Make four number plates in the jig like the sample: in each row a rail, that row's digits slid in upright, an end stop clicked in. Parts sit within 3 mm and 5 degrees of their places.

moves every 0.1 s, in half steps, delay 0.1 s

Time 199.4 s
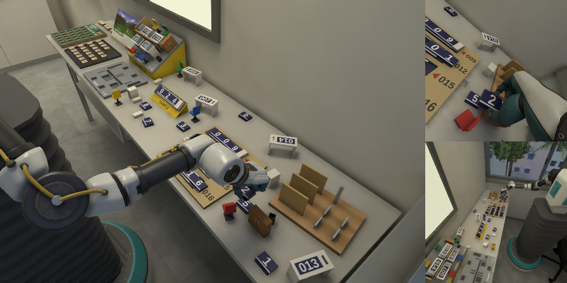C543 R522658373501600501578499562016t515525624i515569625m506544566r490542559l478540553e431598324

R501518606t502521494i503479494m500500498r500501499l500501499
R501532599501502498500
R499550583501502498500t503523493i503478493m500500498r500501499
R498564564501502498500
R498562538
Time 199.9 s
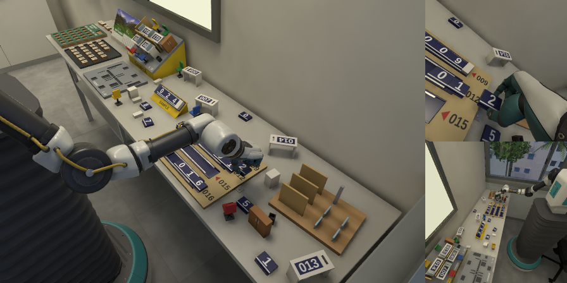C543 R523666400502600502579498561016t515526624i515569625m506544564r490543557l478542552e430607352

R497550517
R498528503
hold
hold
hold
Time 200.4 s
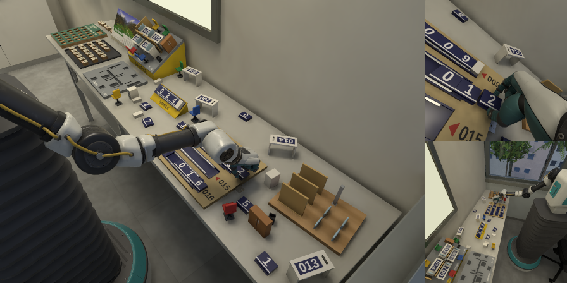C543 R523678405502600502579497561016t515526624i516569625m506545563r490543557l478542552e431606363

hold
hold
R497496498
hold
R497494498
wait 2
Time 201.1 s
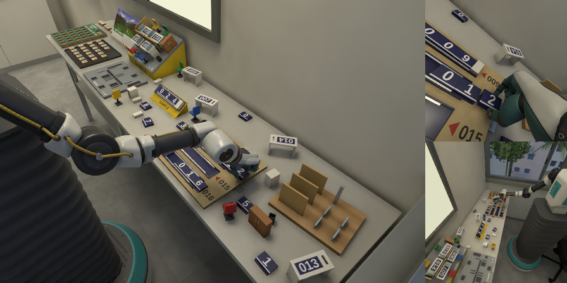C543 R523677405502600502579497561016t515526624i516569625m506545563r490543557l478542552e431607362

hold
R497504498501502498500
R497512498502504497500
R495514501504504498500
R492508505
R486502515
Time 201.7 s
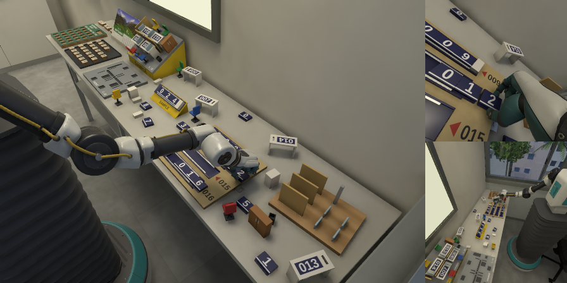C543 R523680405504600503581495559016t515526624i516569625m506545563r490543557l478542552e430607363

R478498524
R474496531
R475498529
R474496531
R476496528
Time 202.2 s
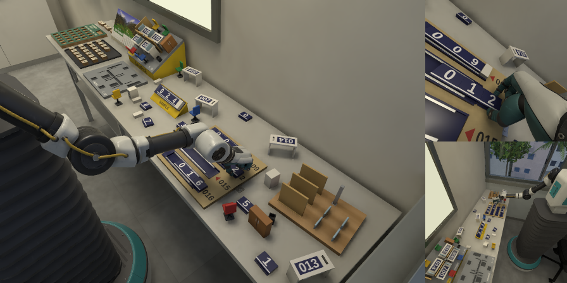C543 R518681411504600504581495559016t515526624i516569625m506545563r490543557l478542552e427609365

R479496523
R486496515
R491498506
hold
R497496501
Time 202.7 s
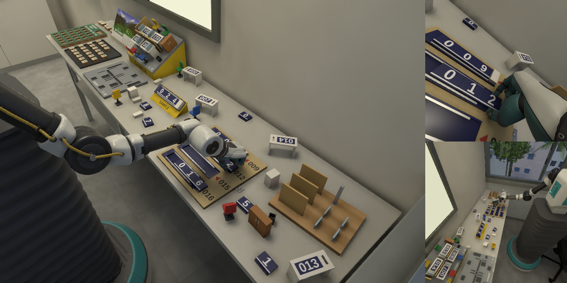C543 R514681416504600504581495559016t515526624i516569625m506545563r490543557l478542552e424611367

hold
Rt502517496i501483496r500500499l500500499
Rt501506499i501494499l500500499
Rt500499500i500501500r500500501l500500501
Rt500497500i501503500r500500501l500500501
Rt500495500i500505500
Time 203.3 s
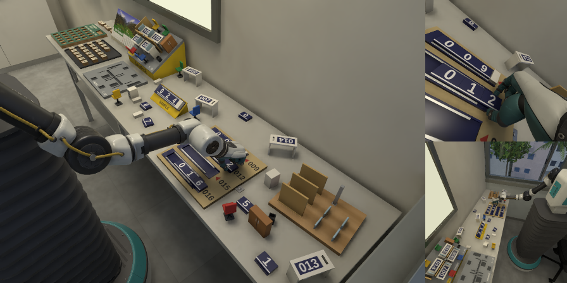C543 R514681416504600504581495559019t515524624i516571626m506545563r490543557l478542552e424611367

Rt500485500i500514500m500499505r500499502l501498503
Rt500485500i500511500m500498507r500497504l501499503
Rt500488500i500506500m500499507r500499503l501498505
Rt500493500m500500506r500500502
Rt500498500r500500502l501499504
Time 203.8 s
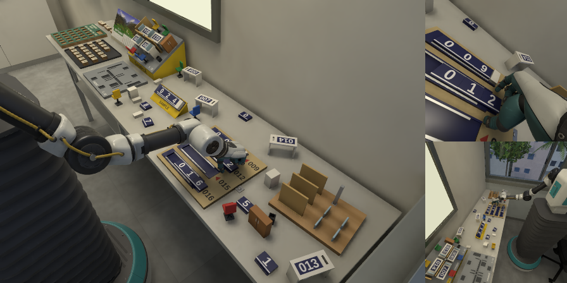C543 R514681416504600504581495559040t515508624i516583626m506543570r490541561l478540556e424611367

R497494498m500500503l500500502
R497474498t500501500r500500502l500500502
R495450492498502499500t500503500r500500502
R494428480500504500500
R490420463500508500500i499500500r500500502
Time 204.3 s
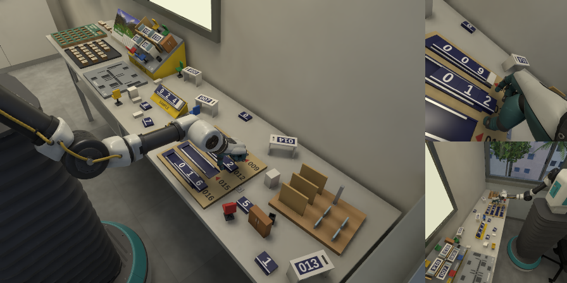C543 R514674415504600503581495558039t515509624i516583626m506543574r490541564l478539560e423612364

R486422445500512500500
R484432430499514502500t500501500
R481446423499516502500r500499501
R482458426501516503500
R485478440501512503500
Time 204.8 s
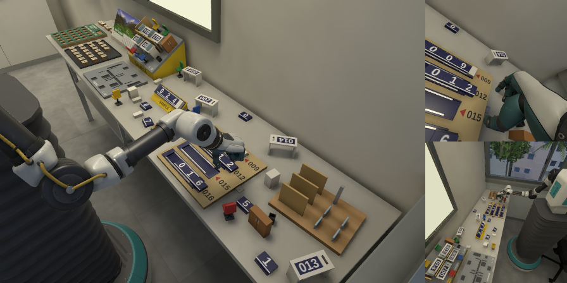C543 R510657398504600502588496548038t515510624i515583626m506543574r490540566l478539560e420613344

R489492456500508500500
R493500477
R497498493500502500500
hold
hold
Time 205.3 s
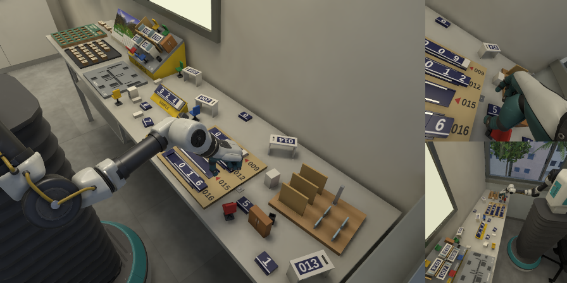C543 R508655390503600503590496543038t515511624i515583626m506543574r490540566l478539560e419610331

hold
hold
hold
R499500502
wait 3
B500499502
B501497510
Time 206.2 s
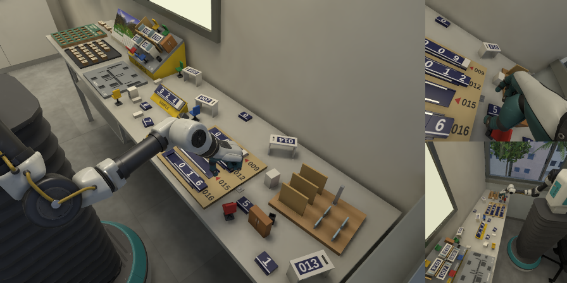C543 R508656390503600503590496543038t515511624i515583626m506543574r490540566l478539560e419610332

B501494521
B502491533
B503488542
B504486552
B504484560
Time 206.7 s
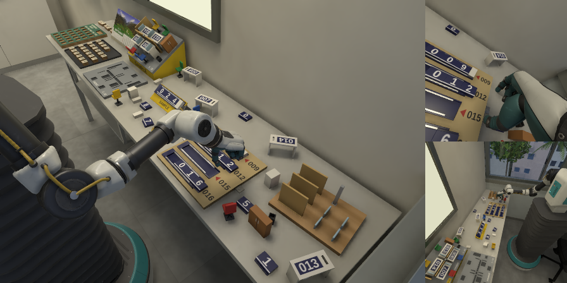C543 R511656403503600503586496551038t515511624i515583626m506543574r490540566l478539560e427610336

B505482567
B505480572
R499498501 B506479576
B506478579
B506478579
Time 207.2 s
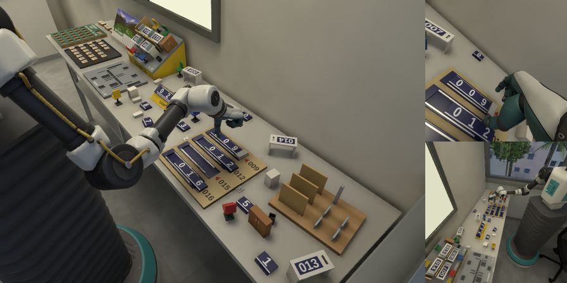C543 R511656439502600504570496571038t515511624i515583626m506543574r490540566l478539560e447610354

B506478578
B506479575
B505481571
B505482566
B504484559
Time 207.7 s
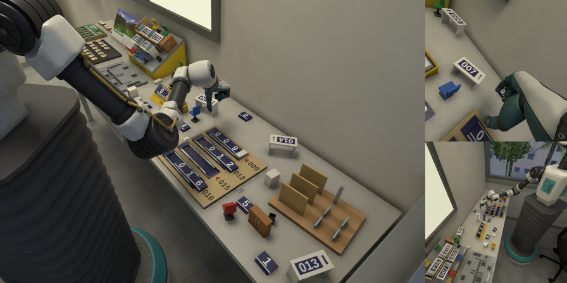C543 R500656479501600504547496588038t515511624i515583626m506543574r490540566l478539560e463610379

B504486550
B503489541
R498496499 B502491531
B501494521
B501497510
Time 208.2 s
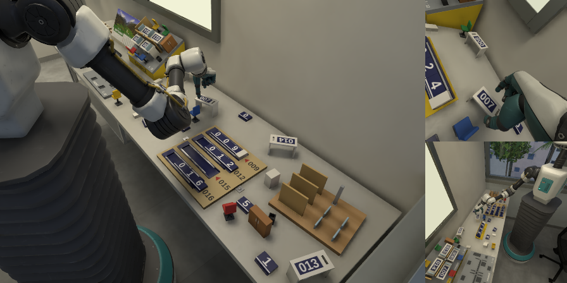C543 R488656501500600504531496595038t515511624i515583626m506543574r490540566l478539560e469610396

hold
hold
R520500490500508500500
R547508481498518500500
R572512474498526500500
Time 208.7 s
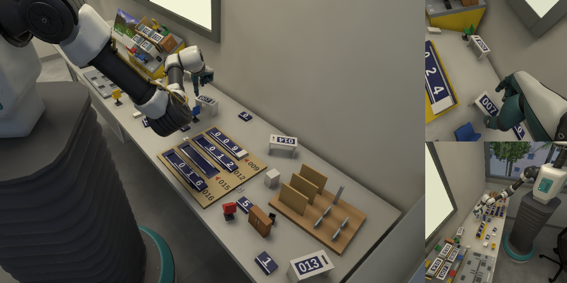C543 R487656502500600504531496595038t515511624i515583626m506543574r490540566l478539560e470609397

R586514469498530500500
R593516464498534500500
R595518463498536500500
R593520464498536500500
R591528464498534498500
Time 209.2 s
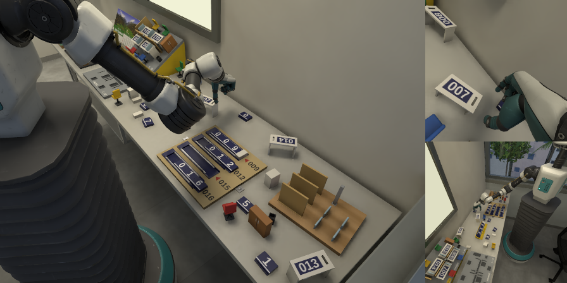C543 R510661494500600502556498583038t515511624i515583626m506543574r490540566l478539560e479603394

R581540468498530498500
R568548475498526500500
R546550483500518500500
R521544492500510498500
R504526497
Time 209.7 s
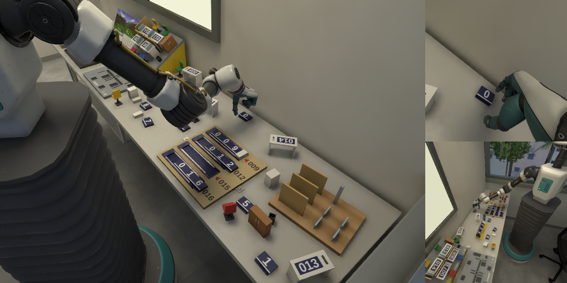C543 R531673486499600501576500566038t515511624i515583626m506543574r490540566l478539560e479603399

hold
R498496498
hold
hold
Rt500498500i501503500m500500504
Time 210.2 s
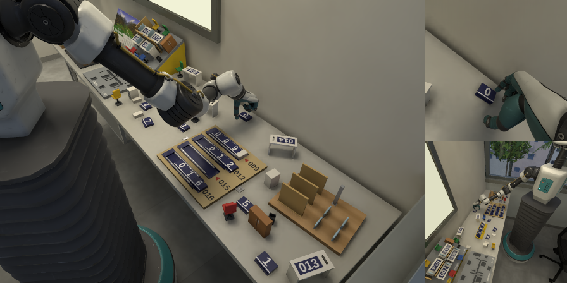C543 R532676486500600500577500564038t515511624i515583626m506543574r490540566l478539560e476604401

Rt500491501i504511501m499505523
Rt500483500i505517500m498529544
Rt500481499i506515499m499554543
Rt500487498i506511498m500554525
Rm502532505
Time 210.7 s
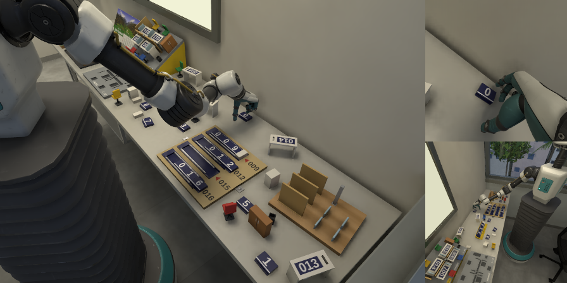C543 R532676486500600500577500564076t515494624i520600626m504570619r490540566l478539560e476604401

Rm502515499
Rt500499500m501506500
hold
hold
R500498502t500505501i500495501m500494500
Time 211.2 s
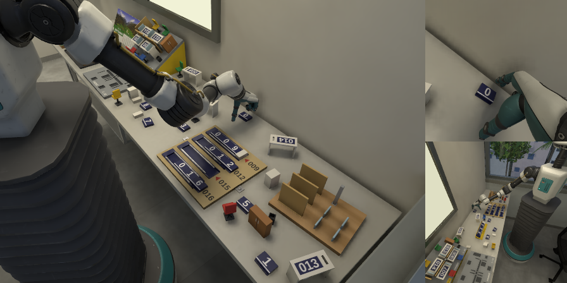C543 R532676486500600500577500564096t515488623i524606624m506606625r490540566l478539560e476604401

R501500506t500513502i500488501m500488500
R503502507t500514501i500487500m500489499
R503502506t500511501i500489500m500489500
R503502504500502500500t500506500i500490500m500488500
R503502504i500495500m500495500
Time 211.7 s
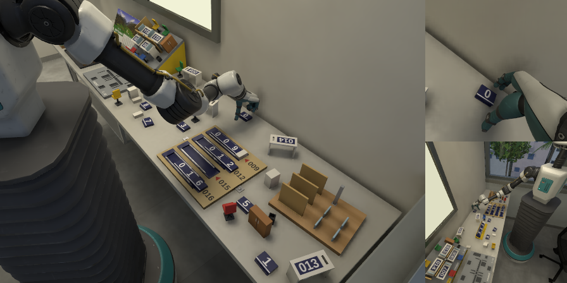C543 R533677487500600500577500564075t515502626i524591625m506593625r490540566l478539560e475604404

R503502504t500502498i500496500m500495500
R503502504t500497500
R505502503t500506501i499494500m500493500r500500499l500500499
R505502505t500503500i500499500m500499500r499500500l501500500
R503512504t500501499i500501500
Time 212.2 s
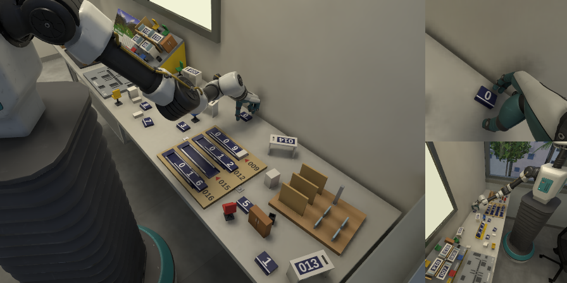C543 R534679488500600500577500564064t515504625i524583626m506583625r490540566l478539559e474604408

R500520502t500500499
R498520500t500499500i500501500m501500500
R498512498t500509500i500495500m500495499r500501499l500500499
R497504496t500501500i500500499m500500499r501500500l499500500
Rt500509500i500497500m500498500r500500499l500500499
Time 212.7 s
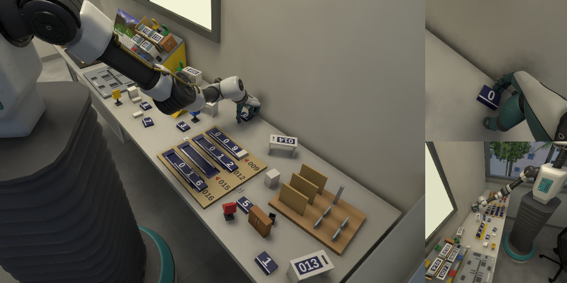C543 R535684489500600500577500564059t515509625i524582626m507582625r490540566l479539559e471604414

Rt500499500i500503500m500503501r500500501l501500500
R498498498
Rl500500501
Rt500498499m500502500
Rt500505500i500494500m500494500
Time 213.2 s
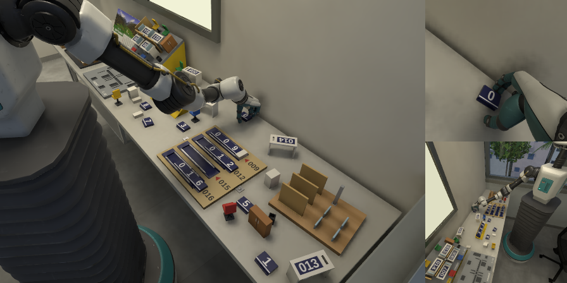C543 R535684489500600500577500564057t515511625i524584625m506582625r490540566l479539560e471604414

Rt500512500i500488500m500488500
Rt500512500i500488500
Rt500511500i500488500m500488500
Rt500511500i500495500m500495500
R500498498500502500500t500506500i500499500m500495500
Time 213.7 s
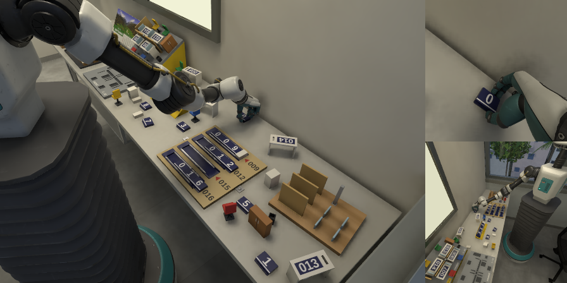C543 R535684489500600500577500564034t515520625i524569626m506568625r490540566l478539560e471604414

Rt501506499i499497499m500497499r500500499l501500499
R498500498r500500497l501500498
R498496498t500509498i500494499m500494498l501500497
R494476499t500510498i500494499r500500497
R488454500500498500500t501511498i500494499m500494499l500501498
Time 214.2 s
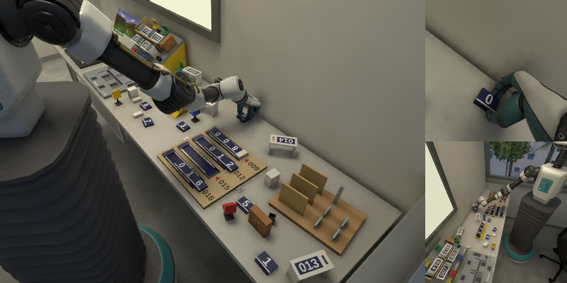C543 R535684489500600500578500563031t515521625i524567625m507567625r490540564l479539557e471604414

R468432504500494500500
R446426506500490500500t502513498i499493499m499493498r500501498l500501498
R426430508502486500500t502515497m499492497r500501498
R414440510500484500500t502516496i499492498m499491497r500501498l500500498
R409452512500482500500t502517496i499491498r500501498
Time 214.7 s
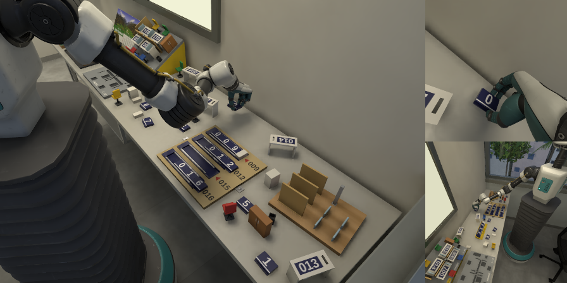C543 R523667491501600501572499569030t515522625i524567626m506567626r490541561l479540555e477604399

R405458514500482500500
R401464515500482502500t502519495i498490497m500490496r500501498l500501499
R401468515500482502500t502520495m500489496
R401472513500482500500t502521495i499489497l500501499
R401474513502480500500t502523494i499489497m499488495r500500499
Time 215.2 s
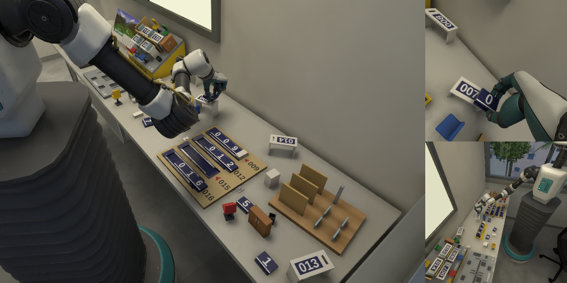C543 R498658494500600501560499580030t515522624i523566626m506567626r490542558l478541553e473608394

R405478514502482500500
R413484513500484500500t503525493i498488496m499487494r500501498l501500499
R429494512500486500500
R451506508500490500500
R474506503
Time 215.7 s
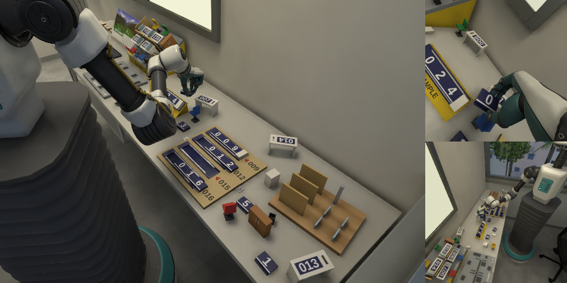C543 R475655498501600502547498588029t515522624i523566625m506567626r490543557l479541552e459616395

R490500500500498502500
hold
hold
hold
R498498500
B500500498
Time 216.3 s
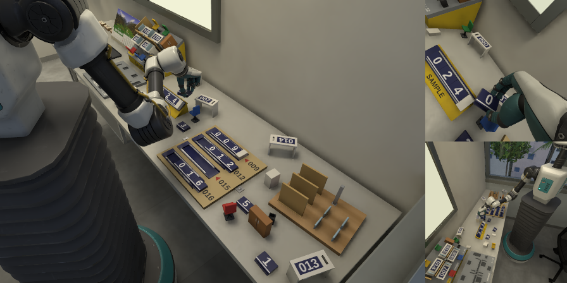C543 R473655498500600502546498589029t514522624i523566625m506567626r490543556l479541552e456617395

B499501491
B497503480
B496505469
B495507458
B494509449
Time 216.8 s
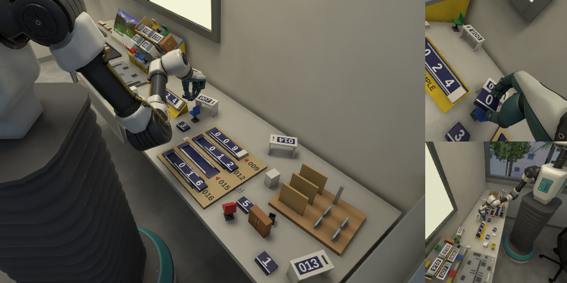C543 R480656490500600502552498585029t515522624i523566625m506567626r490543556l479541552e456617390

B492510441
B492511435
B492511429
B491512425
Rt504525493l500501499 B491513422
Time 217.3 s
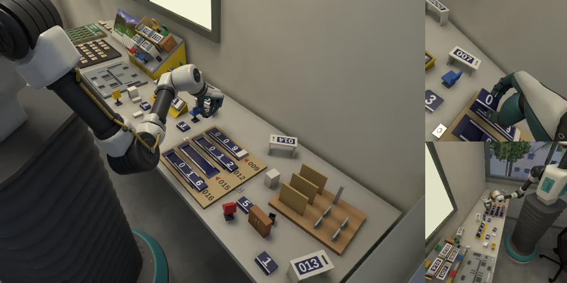C543 R497656458501600502571498570029t515522624i523566625m506567626r490543556l479541552e450617369

B491514420
B491513421
B491512424
B491512427
B491511431
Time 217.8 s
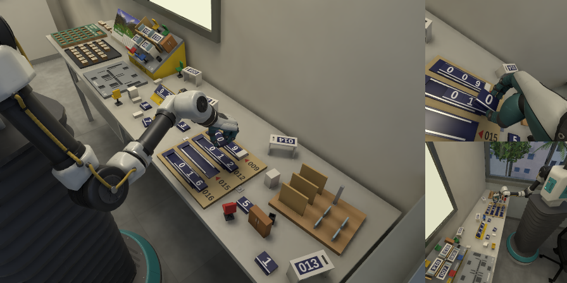C543 R507655416501600502588498547029t515522624i523566625m506566626r490543556l478542551e437617344

B492510439
B494509446
B495508455
B496506464
B497504474
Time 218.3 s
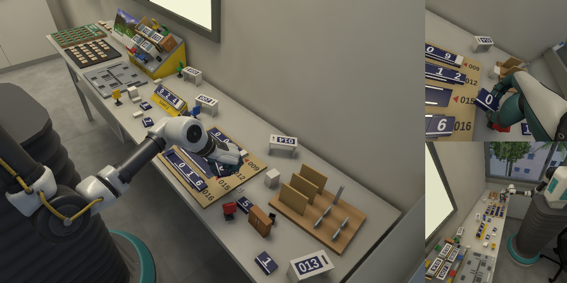C543 R507655386502600501596498527029t515522624i523566625m506566626r490543556l478542551e422617329

B498502485
hold
hold
hold
hold
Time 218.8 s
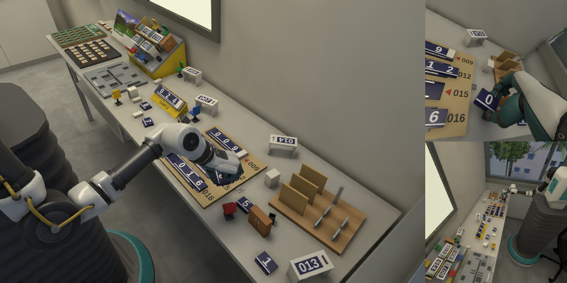C543 R506656380502600501597498524029t515522624i523566625m506566626r490543556l478542551e418617325

hold
hold
hold
R499506518500488500500
R501516535501478498500
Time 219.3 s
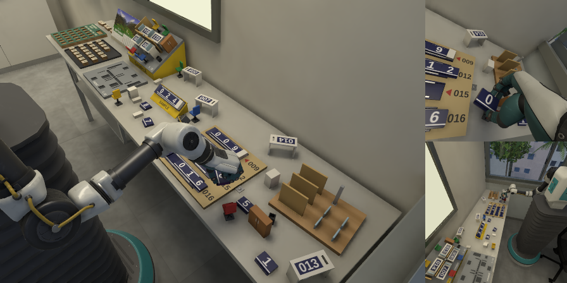C543 R506656380502600501597498525029t515522624i523566625m506566626r490543556l478542551e418617326

R500522544499472497500
R498526547499470497500
R500530548501468498500
R499536546501470498500
R500546539501474498500
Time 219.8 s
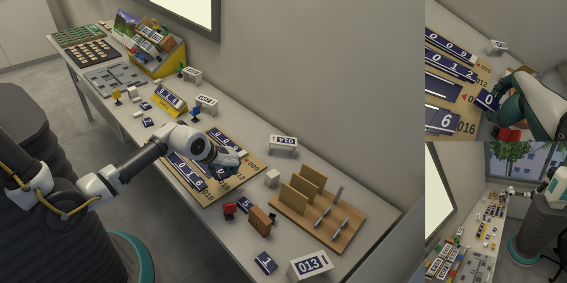C543 R507663392503600502587497550029t515522624i523566625m506566626r490543556l478542551e418618333

R498558531500480500500
R499554518500488500500
R498542508501494498500t502524493i498487496m500487494
R498520503
R497504501
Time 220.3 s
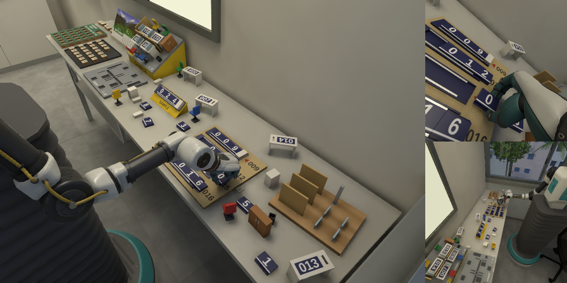C543 R507677398503600502579496561029t515522624i523566625m506567626r490543556l478542551e419618341

R497496501500500500500
hold
R500498500
R502506501501496498500
R503514502501492498500
R501514503501494498500
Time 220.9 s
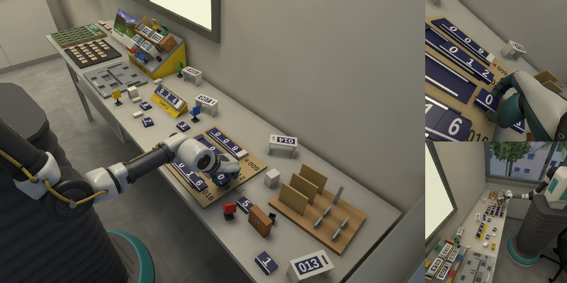C543 R507678398503600503579496562029t515522624i523566625m506567626r490543556l478542551e419618341

R497508505
R489502512
R483498520
R479498525
R481498524
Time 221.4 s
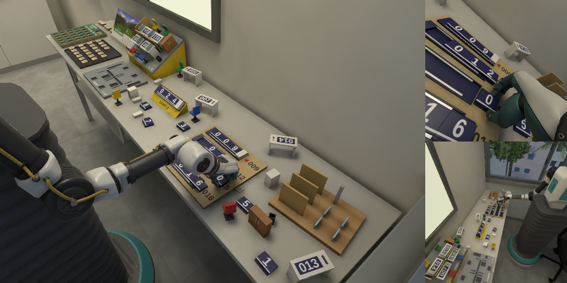C543 R506681400504600503577495564029t514522624i523566625m506567626r490543556l478542551e418619343

R483498520
R488498514
R493498508
Rt504524494m499486494
hold
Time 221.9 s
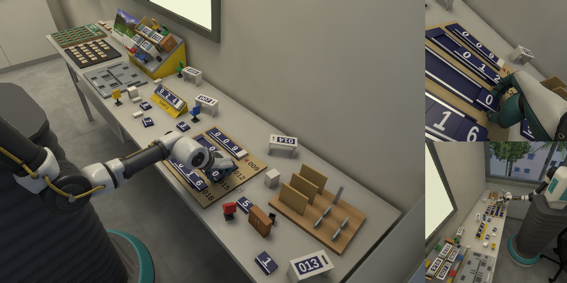C543 R503681405504600503577495564029t514522624i523566625m506567626r490543556l478542551e416619346

R497498501
Rt503518496i499490497m500489496
Rt501506499i500497499m500496499
Rt500499500i500501500m500501500
Rt500497500i500503500m500504500
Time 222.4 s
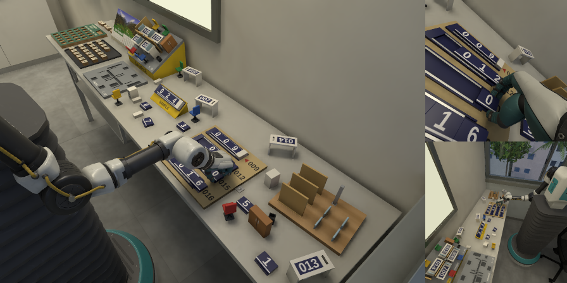C543 R502681405504600503577495564031t514521624i523567625m506567626r490543556l478542551e416619346

Rt500495500i500505500m500506500
Rt501488500i500515500m500514500r500498503l500498503
Rt501487500i500512500m500511500r500497504l500499503
R499498502498498499500t501489500i500507500r500498507l501498505
Rl500499503
